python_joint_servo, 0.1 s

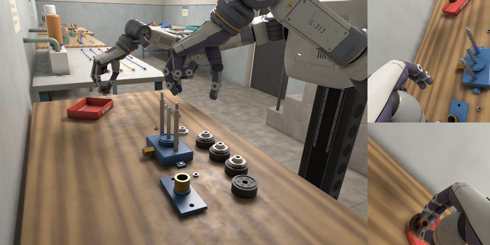R joints 64 44 -47 71 49 -60 18, 745 -368 891, 17 -2 -99, 99 0 17, 10, tips 16 33 124, 23 59 125, 6 57 125, -10 43 56, -22 42 51. L joints 79 16 -40 55 70 -87 -30, 709 111 989, 0 0 -100, -53 84 0, 64, tips 15 -7 124, 24 -86 126, 6 -86 125, -10 -40 66, -21 -39 60. Torso joints 592. Base. Camera 1021 542 1136, -51 -77 -38, -84 55 3
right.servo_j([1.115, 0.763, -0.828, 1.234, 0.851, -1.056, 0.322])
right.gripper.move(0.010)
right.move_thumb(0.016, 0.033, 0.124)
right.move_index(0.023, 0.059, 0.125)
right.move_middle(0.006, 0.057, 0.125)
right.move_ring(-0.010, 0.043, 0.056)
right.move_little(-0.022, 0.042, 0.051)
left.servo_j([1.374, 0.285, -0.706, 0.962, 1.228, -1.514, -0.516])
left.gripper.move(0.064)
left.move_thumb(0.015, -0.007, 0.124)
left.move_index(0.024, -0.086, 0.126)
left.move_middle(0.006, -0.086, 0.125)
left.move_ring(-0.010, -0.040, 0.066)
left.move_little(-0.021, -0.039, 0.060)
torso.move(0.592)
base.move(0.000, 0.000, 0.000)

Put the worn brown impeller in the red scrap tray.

right.servo_j([1.108, 0.770, -0.845, 1.121, 0.773, -0.986, 0.424])
right.gripper.move(0.000)
right.move_thumb(0.016, 0.051, 0.118)
right.move_index(0.021, 0.046, 0.120)
right.move_middle(0.006, 0.050, 0.122)
right.move_ring(-0.011, 0.044, 0.055)
right.move_little(-0.021, 0.041, 0.051)
left.servo_j([1.375, 0.284, -0.706, 0.961, 1.229, -1.514, -0.516])
left.move_thumb(0.015, -0.008, 0.124)
left.move_little(-0.021, -0.039, 0.059)
